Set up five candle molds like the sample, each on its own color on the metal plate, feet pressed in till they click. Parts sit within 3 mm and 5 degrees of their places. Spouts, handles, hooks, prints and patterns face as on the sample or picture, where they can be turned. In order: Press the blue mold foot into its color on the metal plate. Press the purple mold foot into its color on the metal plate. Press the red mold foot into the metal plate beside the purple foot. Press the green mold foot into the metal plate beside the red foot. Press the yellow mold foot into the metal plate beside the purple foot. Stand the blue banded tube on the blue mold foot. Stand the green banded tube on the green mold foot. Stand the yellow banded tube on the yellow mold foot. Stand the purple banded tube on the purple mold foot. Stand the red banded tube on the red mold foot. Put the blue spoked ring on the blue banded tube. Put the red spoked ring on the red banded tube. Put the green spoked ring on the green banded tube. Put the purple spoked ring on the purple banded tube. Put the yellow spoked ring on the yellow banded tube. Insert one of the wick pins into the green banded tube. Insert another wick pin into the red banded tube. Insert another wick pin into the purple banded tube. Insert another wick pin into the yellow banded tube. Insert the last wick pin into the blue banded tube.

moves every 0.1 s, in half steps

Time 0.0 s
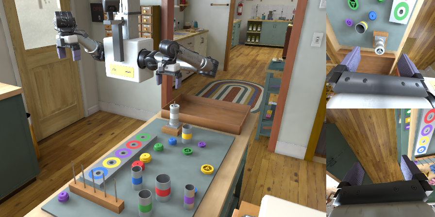C523 R386565555500600500586500450094e358534630 L508595544500600500414500551094e563584592

hold
B500500502
B502500506
B504500512
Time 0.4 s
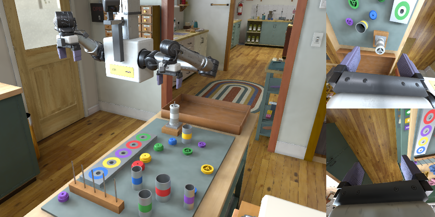C523 R387565554500600500587500451094e358535630 L509595544500600500413500550094e564584593

B506500519
B507501526
B509501532
B511500538
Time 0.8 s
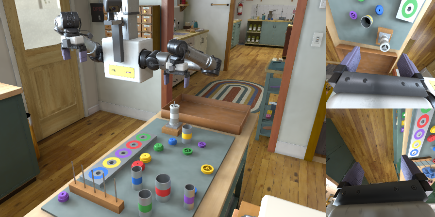C523 R397565548500600500591500458094e361535621 L519595547500600500409500542094e568584599

B513499543
B516499549
B518499554
B520498560
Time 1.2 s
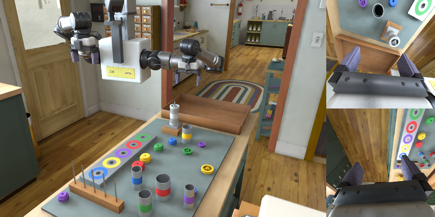C523 R413565537500600500596500472094e367535605 L535595554500600500404500529094e576584613

B522497564
B524495568
B526493572
B528491576
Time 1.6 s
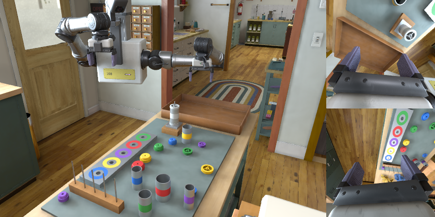C523 R437565526500600500600500492094e378535584 L552595568500600500400500508094e581584632

B530489579
B530487582
B531485584
B531482585
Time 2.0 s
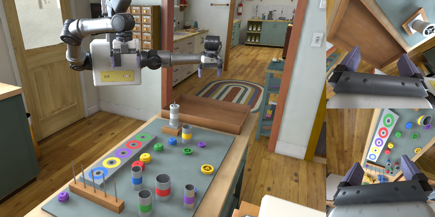C523 R464565519500600500599500516094e392535561 L565595587500600500401500484094e578585656

B530480586
B529478587
B528475588
B526473588
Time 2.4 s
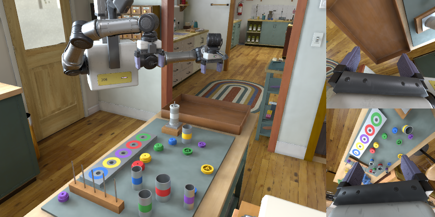C523 R490565519500600500591500541094e410535542 L570595611500600500409500460094e565585681

B525472587
B523472586
B519471584
B516471582
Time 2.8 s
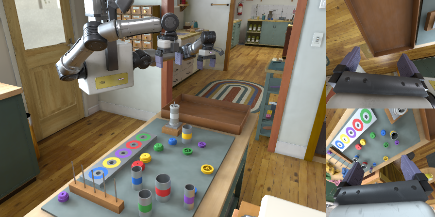C523 R510565527500600500578500562094e428535529 L565595637500600500422500438094e543585703

B515472580
B512473577
B509474574
B507476570
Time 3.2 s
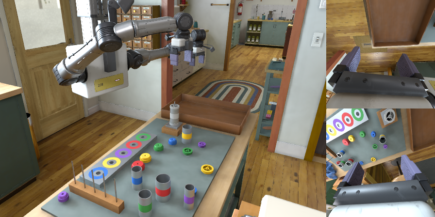C523 R523565541500600500562500578094e443535524 L553595660500600500437500422094e516584720

B506477565
B504479560
B502481556
B502484551
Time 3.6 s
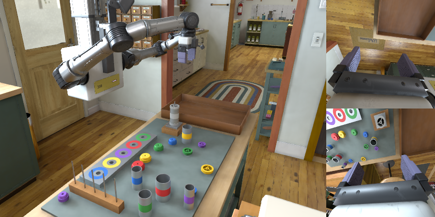C523 R530565553500600500550500587094e455535525 L540595675500600500450500413094e491584730

B501486546
B500488540
B500490534
B500492528
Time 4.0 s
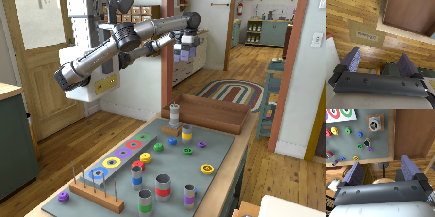C523 R533565566500600500538500593094e462535527 L527595688500600500462500407094e473584735

B499494522
B499496515
B500498508
hold
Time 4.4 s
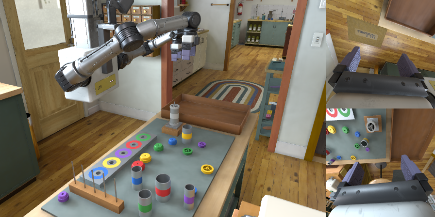C523 R533565570500600500534500594094e465535528 L523595692500600500466500406094e465584737

hold
hold
hold
hold
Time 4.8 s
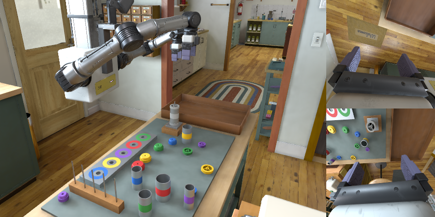C523 R534565570500600500534500594094e465534528 L523595692500600500466500406094e466584737

R498506496500506500500
R497514494500514500500
R493522487500526500500
R492530483500534500500
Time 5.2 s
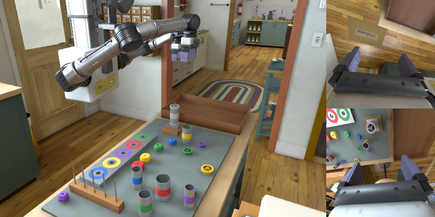C523 R533569568500600500547500588094e464534526 L523595692500600500466500406094e466584737

R492534481500538500500
R490536481500540500495
R490536481500540500500
R490536481500538500491
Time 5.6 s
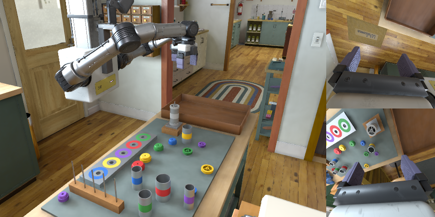C523 R531575564500600500567500574094e463534519 L523595692500600500466500406094e466584737

R492534481500538500500e490494481
R492534481500540500492
R490534481500540500500
R490536481500540500495
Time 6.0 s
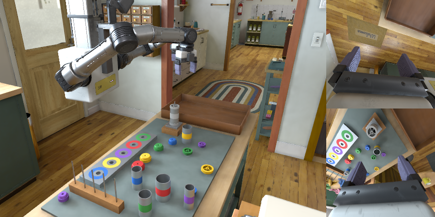C523 R529584560500600500588500548076e461534515 L523595692500600500466500406094e465584737

R490536481500538500500
R492536481500538500496
R492536481500540500500
R490536481500540500495e491496489
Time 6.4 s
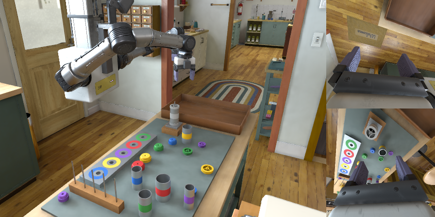C523 R527591556500600500598500521067e460534511 L523595692500600500466500406094e465584737

R490536481500538500500e491496489
R490536481500538500497e493498489
R492536481500540500500e495498489
R492536481500540500500e495498491
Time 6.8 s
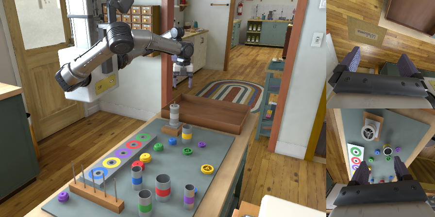C523 R525599551500600500600500492063e458533509 L523595692500600500466500406094e466584737

R490538481500538500500e495500491
R490538481500538500497
R492536481500540500500e500514480
R492536481500540500500e501516476
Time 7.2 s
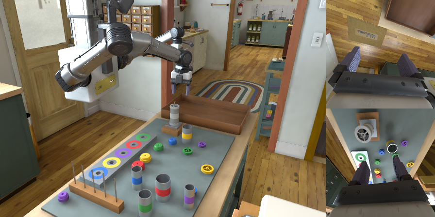C523 R523607547500600500593500464060e458534507 L523595692500600500466500406094e466584737

R490536481500538500500e500516478
R490538481500538500500e499520474
R492538479500540500500e501526472
R492538481500540500500e501528470
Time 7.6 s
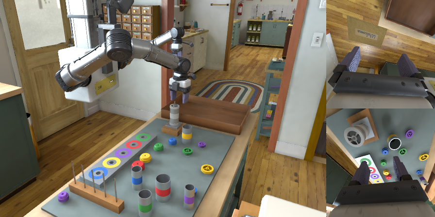C523 R522614544500600500581500442060e458539501 L523595691500600500466500406094e466584737

R492538481500538500500e500522478
R490540481500538500500e500522478
R490540481500540500500e501526476
R490538481500540500500e500522478
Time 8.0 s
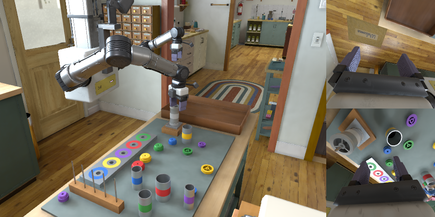C523 R520622540500600500562500421060e458544496 L523595692500600500466500406094e466584737

R490540481500538500500e501528476
R492538481500538500500e500528478
R492540481500540500500e500528480
R490540481500540500500e498530478
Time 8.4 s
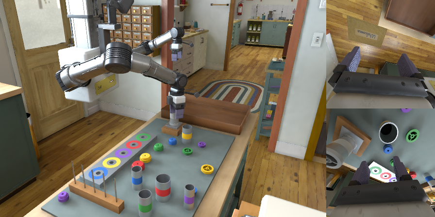C523 R518632535500600500533500406060e459550492 L523595692500600500466500406094e466584737

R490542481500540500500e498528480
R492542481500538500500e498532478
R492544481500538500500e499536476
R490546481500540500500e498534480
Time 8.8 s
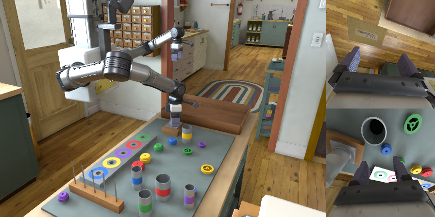C523 R516641531500600500505500400060e458557487 L523595691500600500466500406094e466584737

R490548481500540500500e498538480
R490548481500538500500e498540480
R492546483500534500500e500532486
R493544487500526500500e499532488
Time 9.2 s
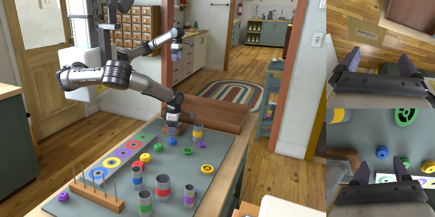C523 R514651527500600500478500402060e458564483 L523595691500600500466500406094e466584737

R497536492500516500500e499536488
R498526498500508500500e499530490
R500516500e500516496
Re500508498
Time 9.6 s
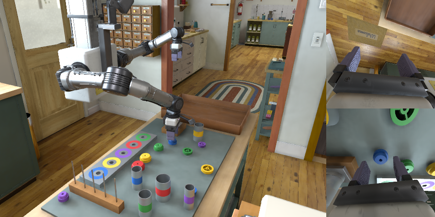C523 R514656527500600500473500404060e458570481 L523595692500600500466500406094e466584737

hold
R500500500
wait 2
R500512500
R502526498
